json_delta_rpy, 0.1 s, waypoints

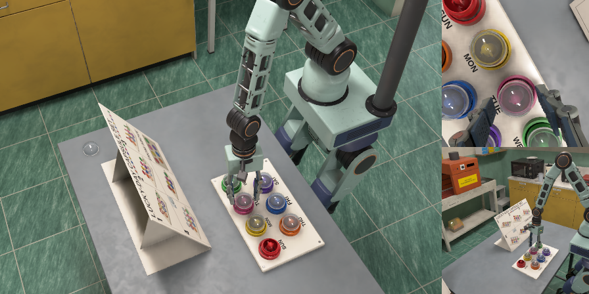R 361 146 867, 3 13 -99, 97 -25 -1, 60. Base. Camera 786 894 2160, -27 -57 -78, -90 43 0

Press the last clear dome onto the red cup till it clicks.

{"arm": {"position": {"x": 0.0, "y": 0.0, "z": 20.0}, "rotation": {"roll": 0.3, "pitch": -0.1, "yaw": -0.4}}, "base": {"forward": -0.4, "left": -0.2, "turn_left": 0.0}}
